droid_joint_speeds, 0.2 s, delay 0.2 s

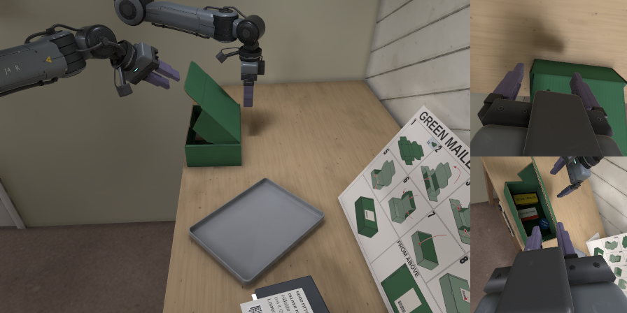R joints -10 46 -58 133 21 -44 -36, 314 -66 1081, 64 44 -63, 76 -21 62, 30. L joints 23 -6 -15 63 -8 -89 19, 531 90 946, -3 1 -100, -10 -99 0, 88. Torso joints 661. Base. Camera 461 -926 1455, 2 80 -59, 100 -4 -3

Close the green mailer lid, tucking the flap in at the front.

[0.14, -0.15, -0.01, -0.14, -0.17, -0.06, -0.01, 0.68, 0.40, -0.28, 0.00, -1.05, 0.17, 0.43, 0.12, 0.07, 0.000, 0.000, 0.000, 0.00]
